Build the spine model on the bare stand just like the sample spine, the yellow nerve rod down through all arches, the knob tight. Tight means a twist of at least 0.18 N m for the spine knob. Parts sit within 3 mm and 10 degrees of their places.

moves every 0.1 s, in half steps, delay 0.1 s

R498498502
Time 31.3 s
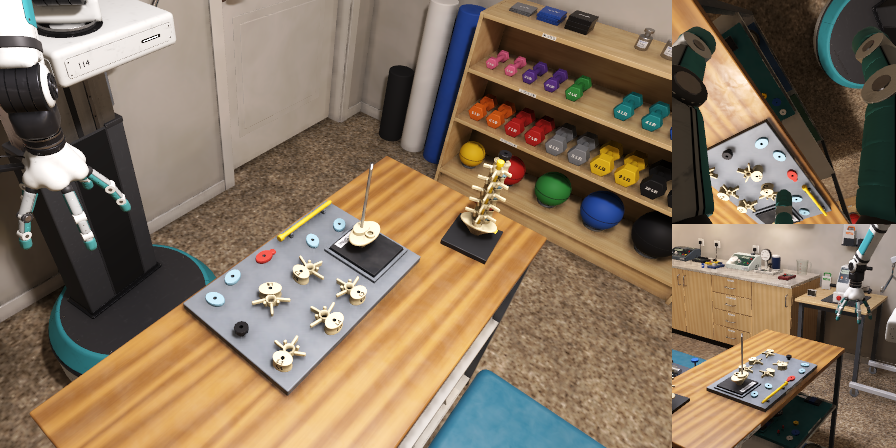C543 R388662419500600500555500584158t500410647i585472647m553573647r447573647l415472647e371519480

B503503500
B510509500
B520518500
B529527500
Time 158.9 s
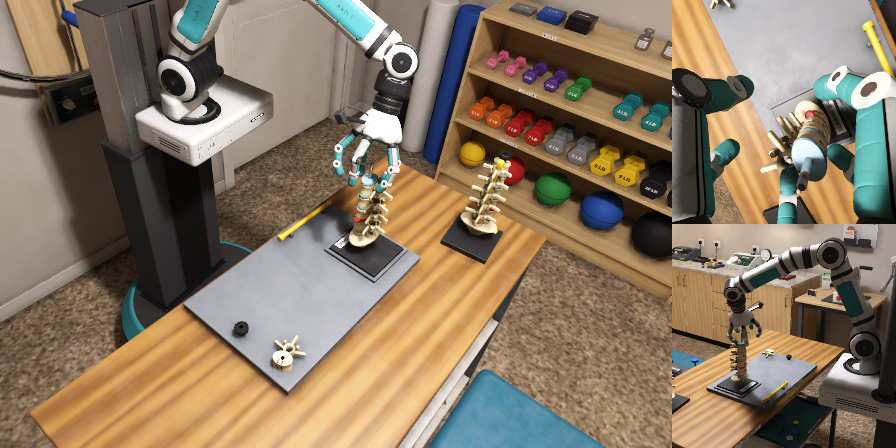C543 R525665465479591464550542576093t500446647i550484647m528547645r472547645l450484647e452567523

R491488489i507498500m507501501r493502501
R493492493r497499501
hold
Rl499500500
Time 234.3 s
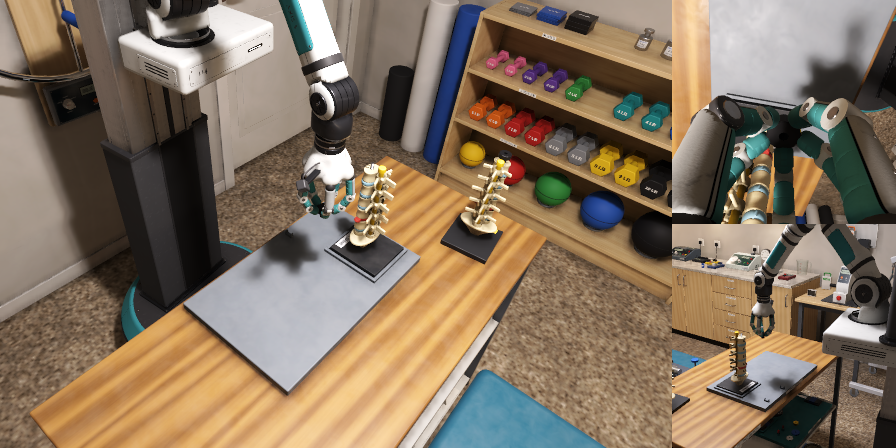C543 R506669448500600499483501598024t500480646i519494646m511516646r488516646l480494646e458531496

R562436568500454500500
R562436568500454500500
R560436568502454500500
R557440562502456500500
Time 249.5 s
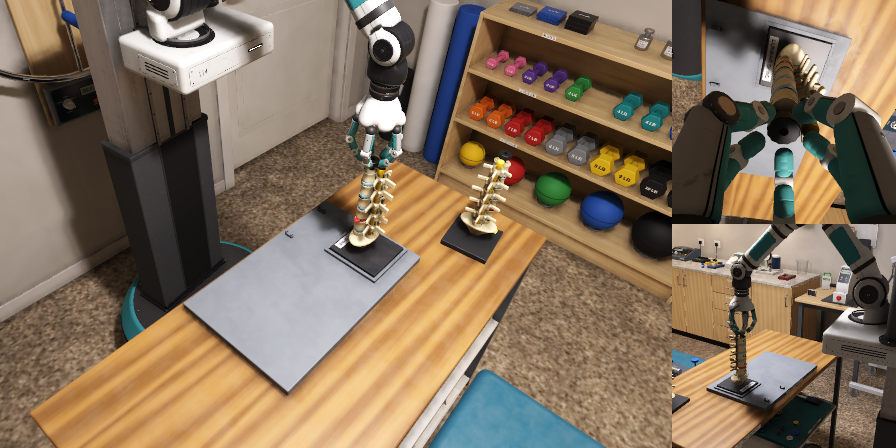C543 R530656473500600500527500404035t500474647i524492646m515521647r485521646l476492646e463526511

R496498500500394500500
R498498498500394500500
R498498498500394500500
R496498500500392500500
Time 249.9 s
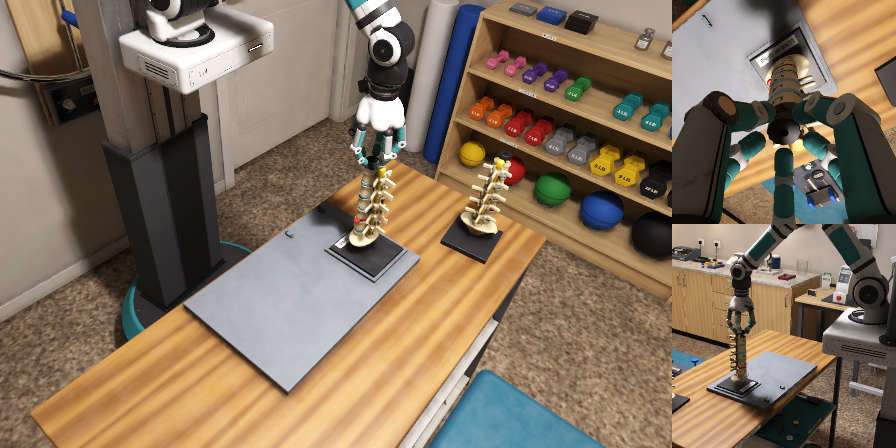C543 R530656473500600500587500451035t500474647i524492646m515521647r485521646l476492646e463527511

R496498500500392500500
R496498500500394500500
R498498498500394500500
R498500498500394500500
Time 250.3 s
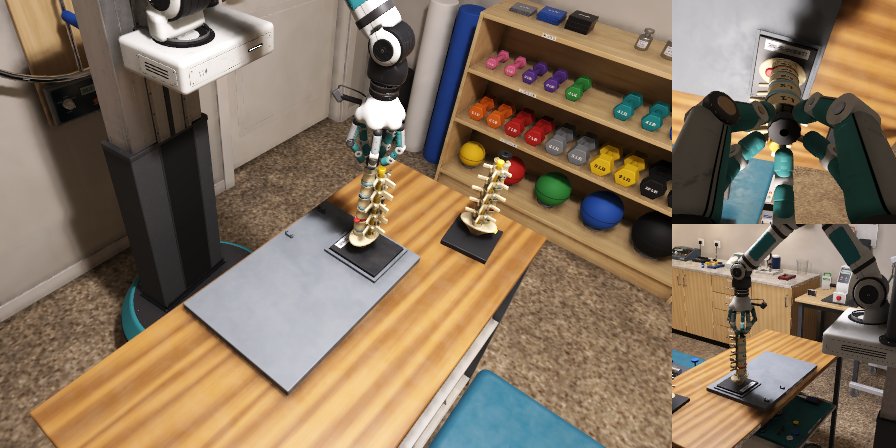C543 R530656473500600500596500527035t500474647i524492646m515521647r485521646l476492646e463526511

R498500500500394500500
R496498500500394500500
R496496500500392500500
R496498498500392500500
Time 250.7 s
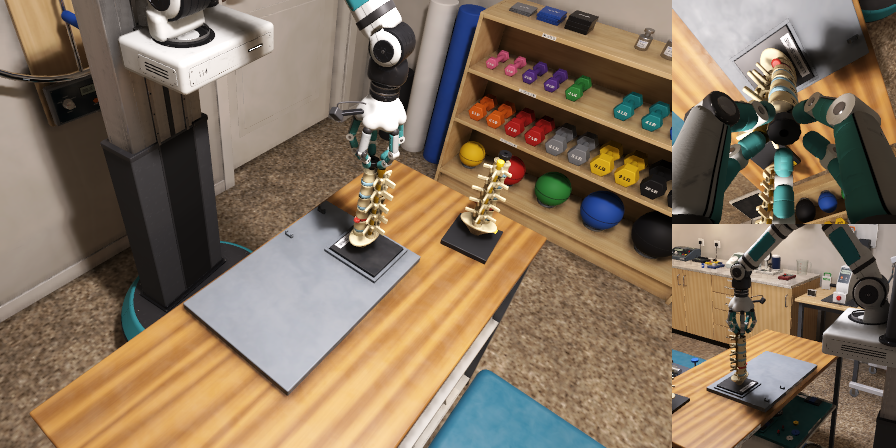C543 R530656473500600500549500587035t500474647i524492646m515521647r485521646l476492646e463527511

R498498498500394500500
R498498498500394500500
R498498500500394500500
R496498500500394498500t500501500m499500500
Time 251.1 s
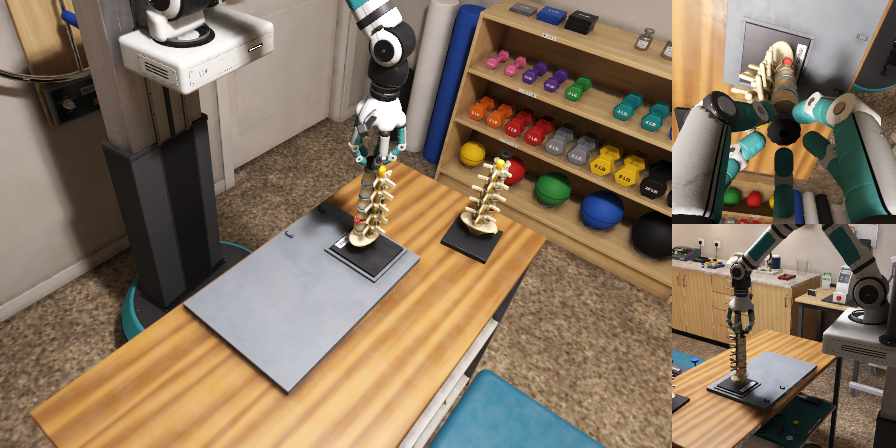C543 R530656473500600500473500596035t500474647i524492646m515521647r485521646l476492646e463527511

R496498500500422498500t500504500i497501500m497497500r502497500l503501500
R496498498500468500500t500505500i495501500m497496500r503496500l504502500
R498500498500500500500t500505500m497495500l504502500
R498500500500512500500t500502500i498501500m499498500r501498500l502501500
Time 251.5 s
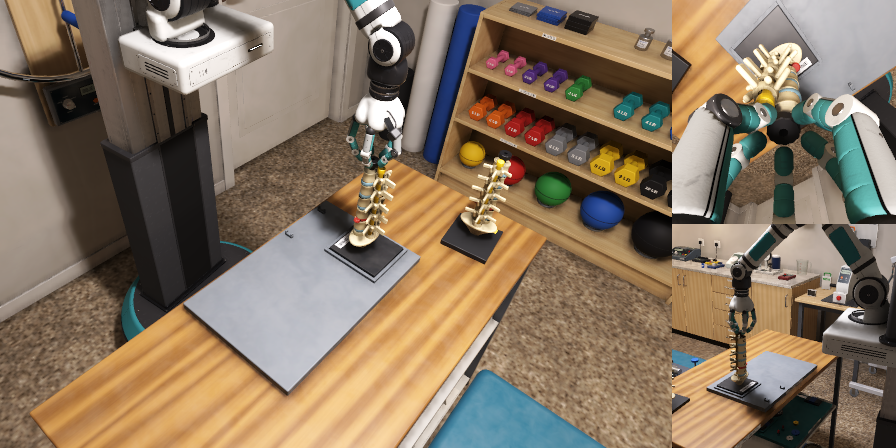C543 R530656473500600500428500569030t500477647i522493647m513519647r486519646l478493647e463527511

R496498500500538500500t500504498i495502498m496495497r503496498l505501498
R496498500500574500500t500507496i491503495m493491494r505492495l509503495
R498498498500598500500t500508495i489504494m492490493r506490494l511503494
R498498498500606500500t500508496r506490494l511503494
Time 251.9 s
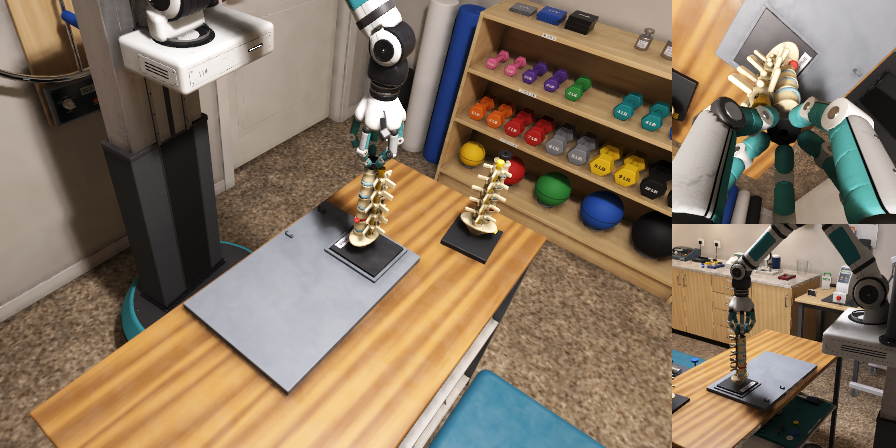C543 R530656473500600500450500587025t500480646i519494646m512516646r488517646l480494646e463527511

R498498500500608498500i491503495r505492495l509502495
R496500500500608498500t500502499i497500499m496497498r502496498l503501499
R498504498500606500500t500500501i497501498m497497498r502497498l503501498
R498504498500606500500t500501500i496502498m496496498r503496498l505502498
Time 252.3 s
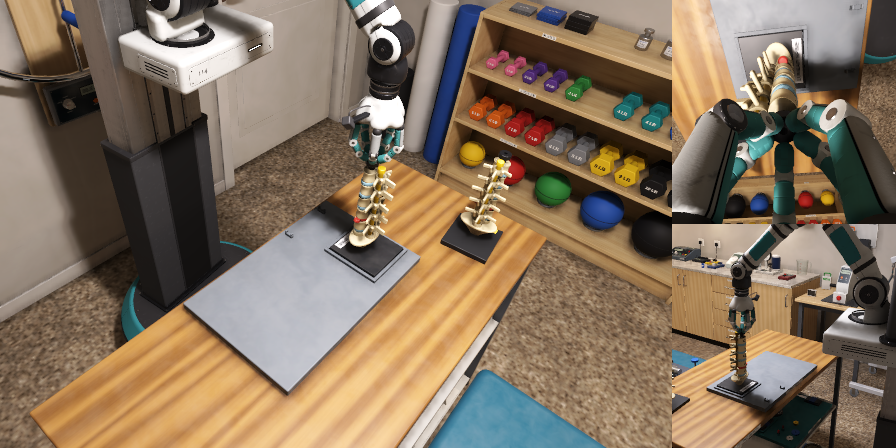C543 R530656473500600500526500596017t500485644i516494644m510513644r490514644l484495644e463526511

R498504498500606500500t500502499i494502497m495495497r503495497l506502497
R496504498502606500500m494494496r504494497l507502497
R496504498502608500500t500503498i492503496m493493495r504493496l508502496
R496504498500608500500t500504498i491503495m493492494r505492495l509503495
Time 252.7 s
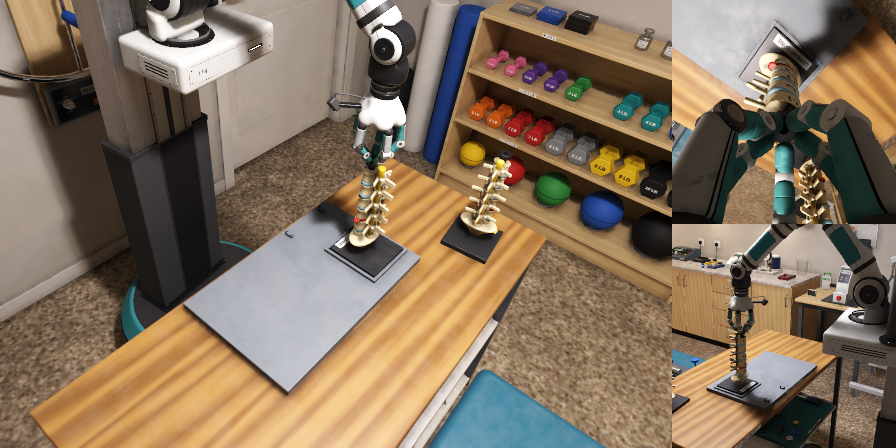C543 R530656473500600500586500550017t500485644i516494644m511513645r490514644l484495644e463527511

R496504498500606500500
R496504498500606500500
R496504498500608500500
R496504500500608500500
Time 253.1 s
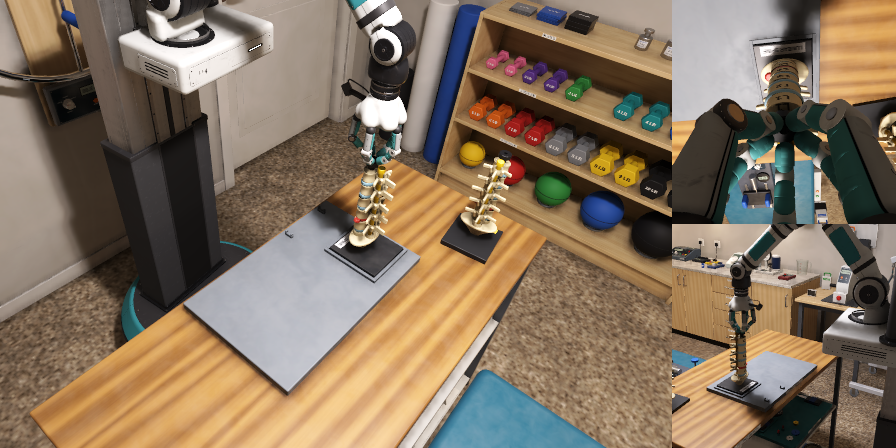C543 R530656473500600500597500474017t500485644i516494644m511513645r491514644l484495644e463527511

R496504500500606500500
R496504500500606500500
R496504500500606498500
R496504500500606498500
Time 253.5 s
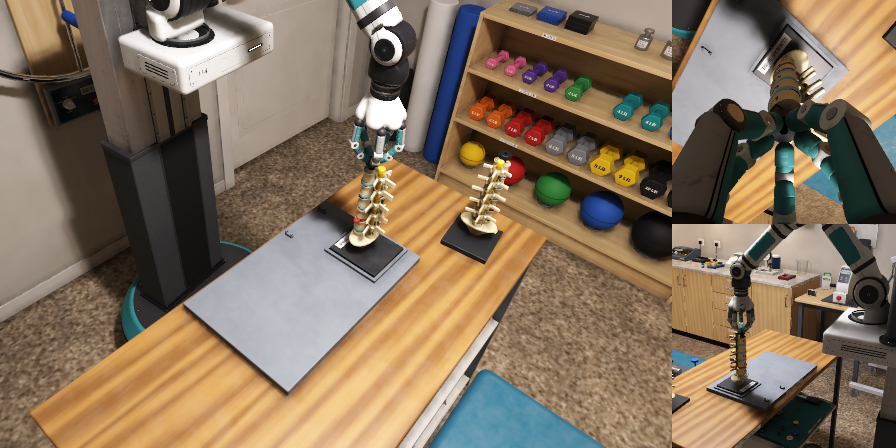C543 R530656473499600500550500413017t500485644i516494644m511513644r491514644l484495644e463527511

R496504500500608500500
R496504500500608500500
R496504500500606500500
R496504500500606500500
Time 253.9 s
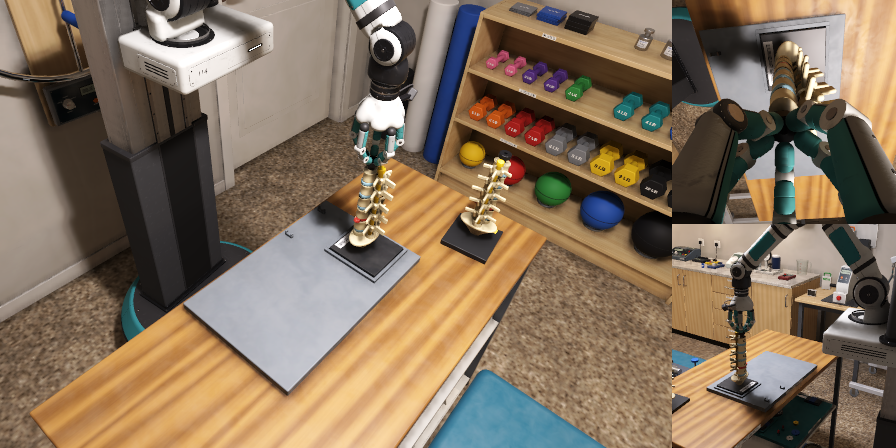C543 R530656473500600500474500403017t500485644i516494644m511513645r491514644l484495644e463527511

R498504500500608500500
R498504500500608500500
R498504500500606500500
R498504500498606500500
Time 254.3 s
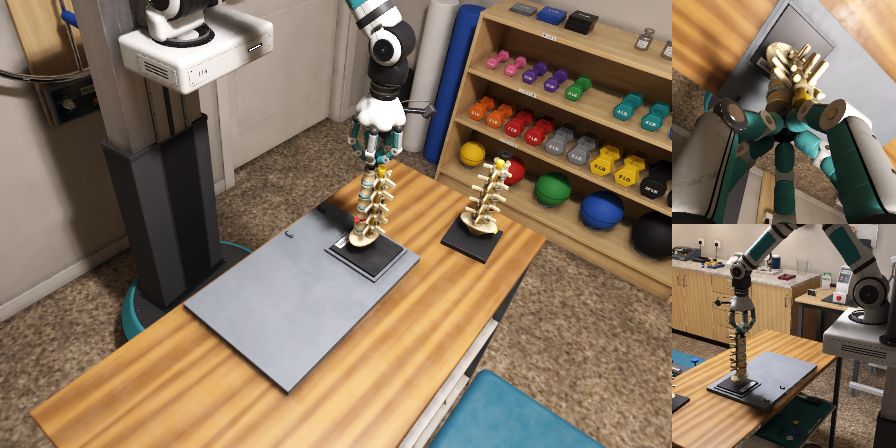C543 R530656473500600500413500450017t500485644i516494644m511513645r490514644l484495644e463527511

R498504500498606500500
R498504498500594500500
R498504498500556500500
hold
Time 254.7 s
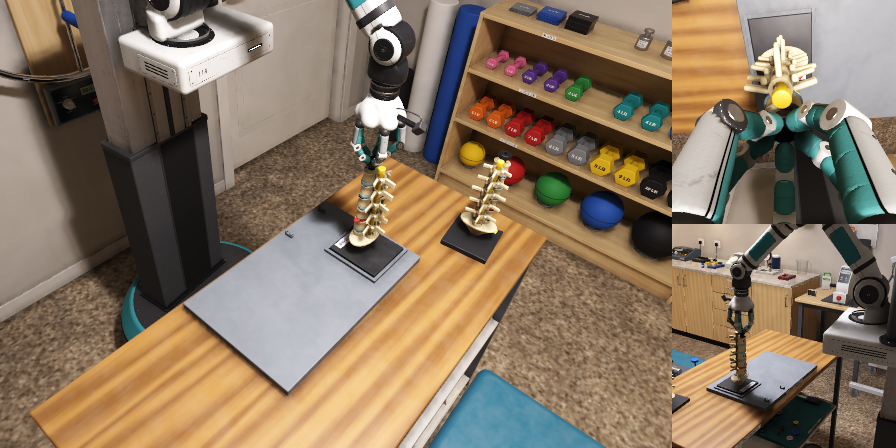C543 R530656473500600500403500522017t500485644i516494644m511513645r491514644l484495644e463527511

hold
R498502498500496500500
R498502498500492500500t500502498i493503496m494494495r504494496l507502496
R498502498500488500500t500496501i500500499m499500499r500499499l500500499
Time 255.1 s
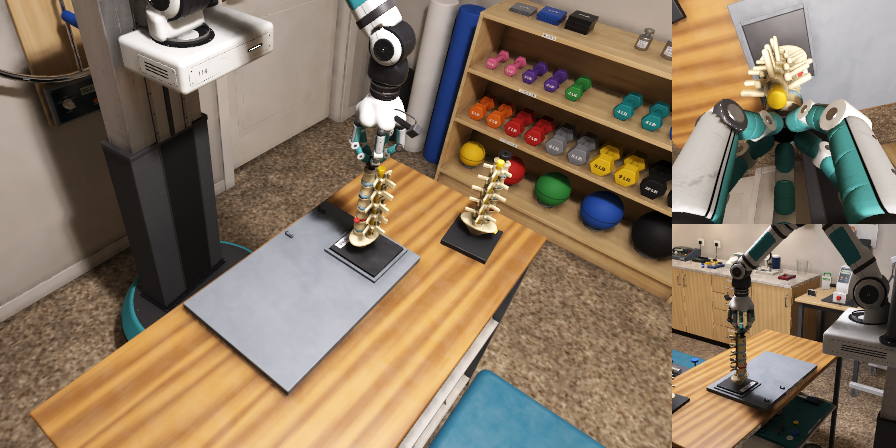C543 R530656473500600500405500530017t500485644i516494644m511513645r490514644l484495644e463527511

R498502500500480500500t500491503i506498502m503506502r496505502l494498502
R498500500500446500500t500490503i508497502m505508502r495507502l492498502
R496500500500412500500t500490503i509497503m506508503r495508503l491497503
R496500498500396498500t500496501l495499502
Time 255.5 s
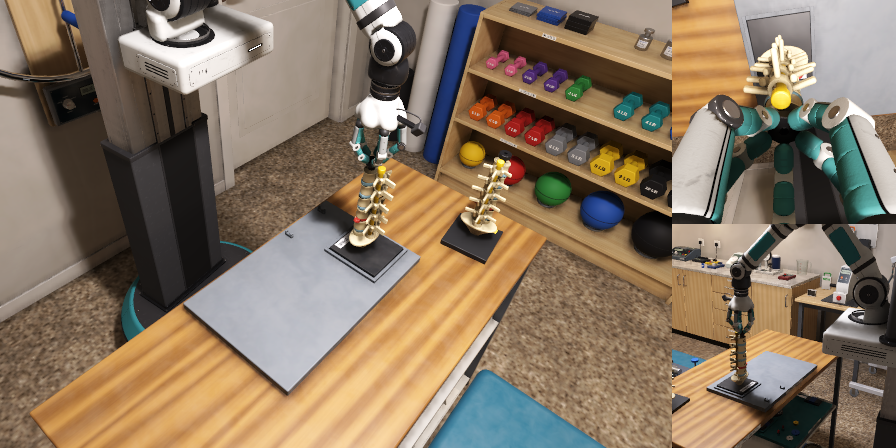C543 R530656473500600500401500511026t500478646i520493645m512517645r488517645l480493645e463527511

R496498498500392498500i502500501m501502501r499502501l498499501
R496498500500392500500m499500500
R498498500500394500500t500501500m499499500r500499500l501500500
R498498498500394500500i499500500
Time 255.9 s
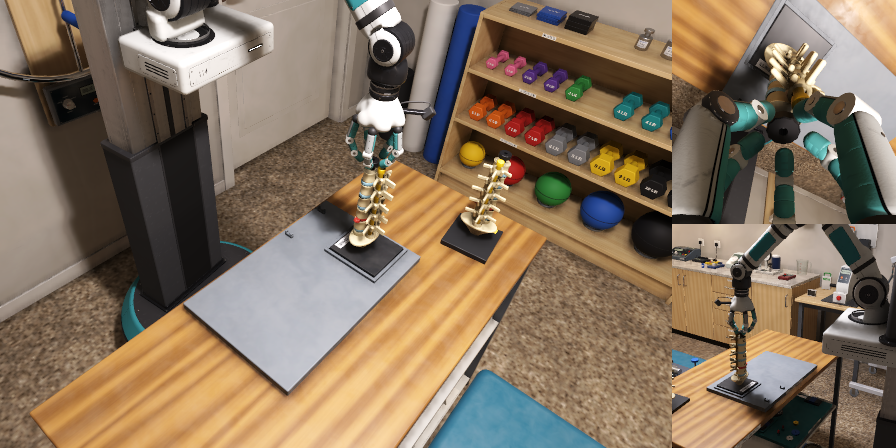C543 R530656473500600500422500438037t500474647i525492647m515521647r485522647l475492647e463527511

R496498498500394500500
R496500500500394500500
R498500500500392500500
R498498500500392500500
